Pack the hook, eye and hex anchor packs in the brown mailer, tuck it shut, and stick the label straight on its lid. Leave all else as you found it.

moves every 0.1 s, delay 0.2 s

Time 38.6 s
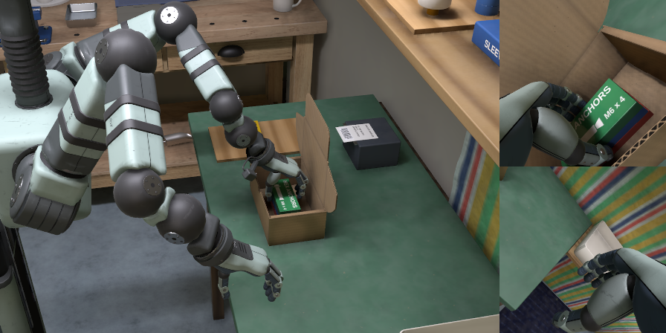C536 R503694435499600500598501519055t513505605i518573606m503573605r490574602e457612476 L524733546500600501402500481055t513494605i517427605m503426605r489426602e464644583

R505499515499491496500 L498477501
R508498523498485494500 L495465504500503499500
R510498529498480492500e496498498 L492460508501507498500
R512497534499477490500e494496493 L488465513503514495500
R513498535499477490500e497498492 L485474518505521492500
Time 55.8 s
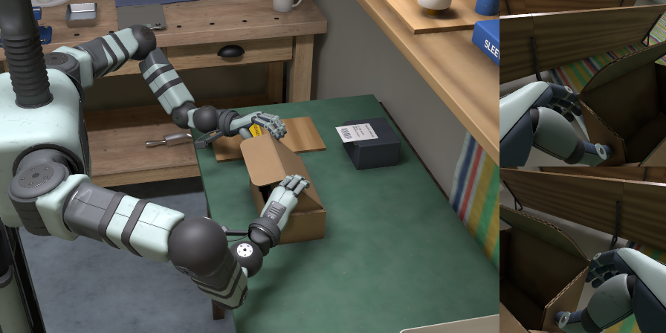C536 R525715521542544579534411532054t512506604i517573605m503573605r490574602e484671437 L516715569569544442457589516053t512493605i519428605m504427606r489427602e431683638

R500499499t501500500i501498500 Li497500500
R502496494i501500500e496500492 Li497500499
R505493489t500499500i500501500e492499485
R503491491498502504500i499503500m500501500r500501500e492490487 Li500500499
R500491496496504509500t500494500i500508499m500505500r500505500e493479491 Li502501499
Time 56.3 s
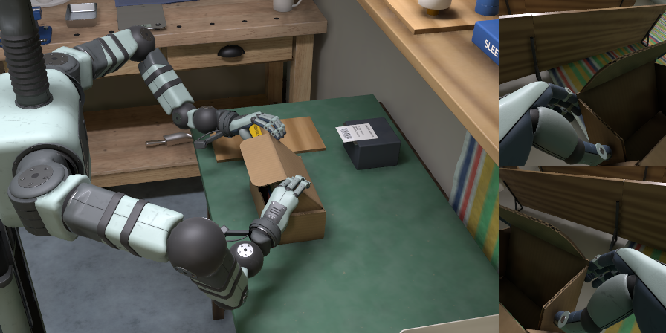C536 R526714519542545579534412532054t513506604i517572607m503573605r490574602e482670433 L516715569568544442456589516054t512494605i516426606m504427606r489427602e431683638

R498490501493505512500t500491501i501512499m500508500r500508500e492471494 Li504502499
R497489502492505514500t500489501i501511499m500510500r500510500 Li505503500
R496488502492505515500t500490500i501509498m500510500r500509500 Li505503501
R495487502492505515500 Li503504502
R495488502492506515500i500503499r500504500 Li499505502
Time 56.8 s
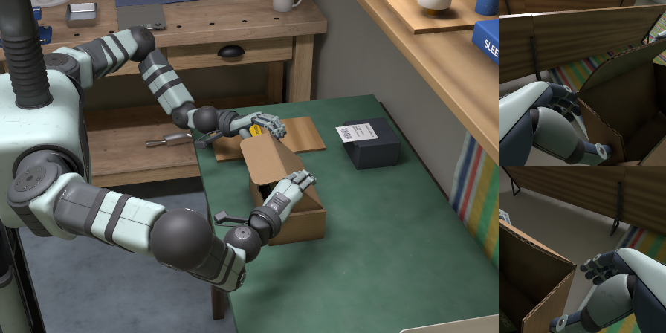C536 R526710518537560571553424537076t512496605i517585606m503582605r490583602e477655429 L516715569569544442456589516054t512494605i520427604m504427606r489427602e431683638

R496488503492506515500 Li495504502
R497489503491505515500i500503499 Li494503501
R497490504491505515500i501500500 Li494502499
R496491505491506516500i500499500 Li495497498
R496491505492506516500 Li498494498
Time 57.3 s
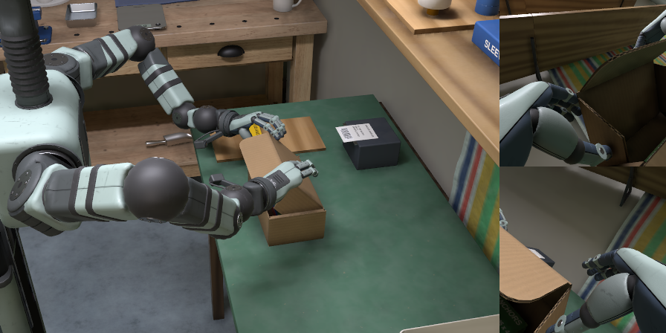C536 R524704519525579557575447541081t512491604i517588604m503587605r489588602e469633435 L516715569568544442456589516053t512494605i516428607m504427606r489427602e431683638

R497492506492506515500 Li502494498
R498493507492506515500 Li505497499
R498494509491506515500 Li504502500
R497495512491506515500 Li505506501
R497497515492506515500 Li504509502
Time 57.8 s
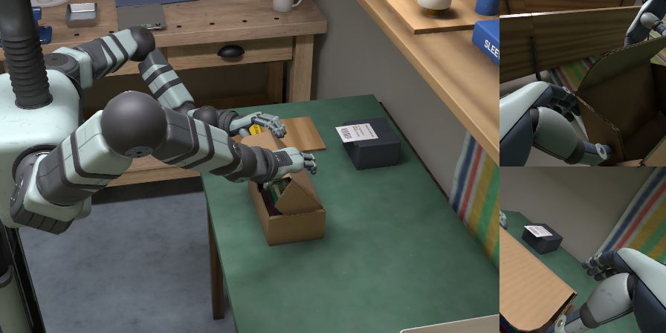C536 R523701522506591542590477537081t512491604i517587604m503587605r489588602e462618450 L516715569569544442456589516056t512494605i516423604m504427606r489427602e431683638

R497498517492506515500
R497501517492506515500 Li501508502
R498502518492506515500 Li498508501
R499503517492505515500 Li496506500
R498504515493505514500 Li494501499
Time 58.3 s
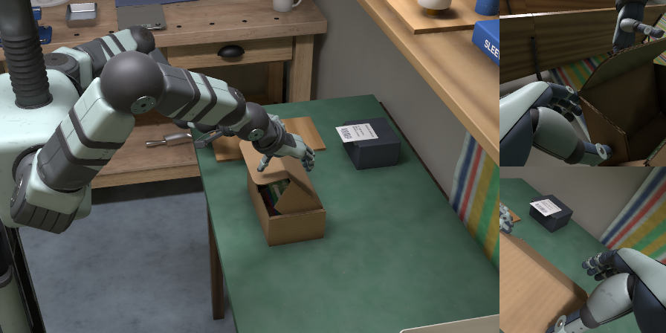C536 R521700530484595528596508528081t512491604i517587604m503587605r489588602e462615468 L516714569569544442457589515053t512493605i521429607m504427606r489427602e431683638

R498508512495504510500 Li494495498
R498511509496503506500 Li495494498
R498514504498501503500 Li499494498
R499515501 Li503497499
R499510499 Li504500500
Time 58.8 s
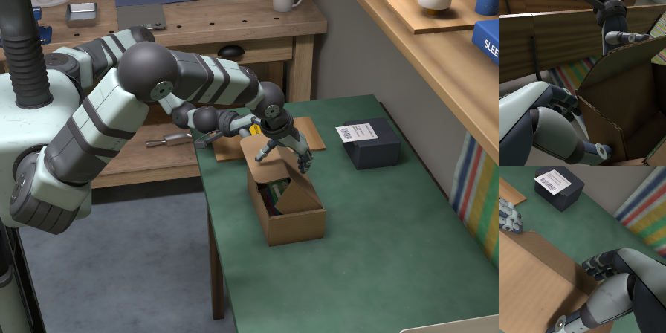C536 R520704537467593519594529518081t512491604i517587604m503587605r489588602e466619478 L516715569568544442456589516055t512494605i513426605m503426606r489427602e431683638

Li503502501
Li503505502
Li503507502
R499502499501500499500t500502501i500495501r500499500 Li503507501
R499506499502500490500i500492501 Li502508501
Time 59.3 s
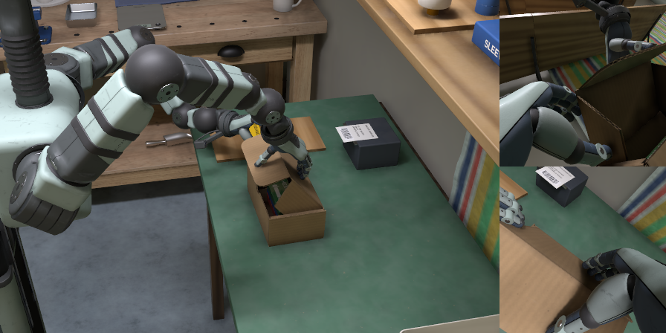C536 R520708537467593519594529519081t512491604i517587604m503587605r490588602e467620479 L516715569569544442457589516055t512493605i518425605m504427606r489427602e431683638

R499510498504500482500t500499500i500489501 L499499500i500506500
R499509498504500481500i500489500 L500497505i498501499
R501508499503500484500t500502500i500499500m500499500r500499500 L501495511501500500500i496495498
R502508500503500487500t500510502i500501500m500497500r500498501 L502494512502497501500
R502508500503501489500i500502501 L503493510502494503500i499496500
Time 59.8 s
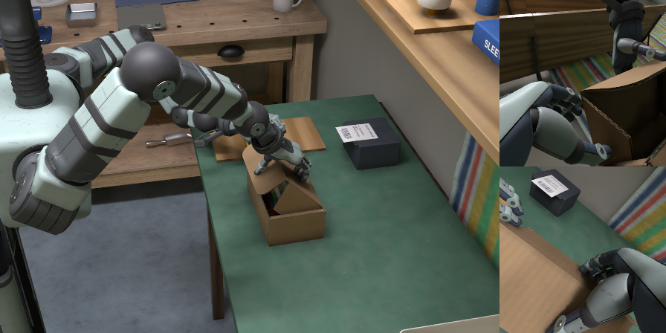C536 R521712537489597524598506520080t513489603i517576605m503587605r490587602e465618479 L516714571568544442456589516051t512493605i519432606m504427606r489427602e430682639

R502507499502501491500t500511502i500497500m500495500 L503492508503491506500i501499500
R502506499502500491500t500508502i500496500 L503491508504489507500
R502504499501500493500 L502492506503490506500
Rt500506501i500497500m500498500 L501496503
L500499500501498501500
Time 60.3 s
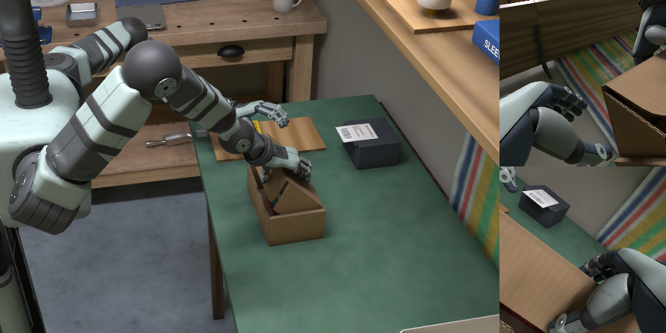C536 R523715538507596528597487520068t513498605i517575606m503582605r490586603e466620482 L518711577572553454447584513054t512494605i517427605m504427606r489427602e425676642

hold
Rt499505500m500499500
R499499499i500498500m500499500
R499500498500499499500 L500498500500499501500
R499503498501498497500i500497500m500498500 L501497501501497502500
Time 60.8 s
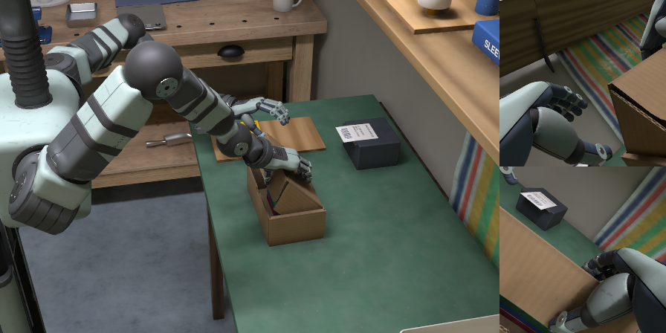C536 R523715538508596527597486519064t513500605i518573606m504580605r490586603e466620482 L518710578572555457445583512054t512494605i518427605m504427606r489427602e425676642

R498505497502497495500t499505500 L501495503502493504500
R497506497502498494500i500496500 L502493506504490506500
R497506497502499493500m500499500 L503491508504488507500
R496507497502500492500i500495500m500498500 L504491508504487508500
R495509498502500491500t499504500i500494500 L504492507504488507500
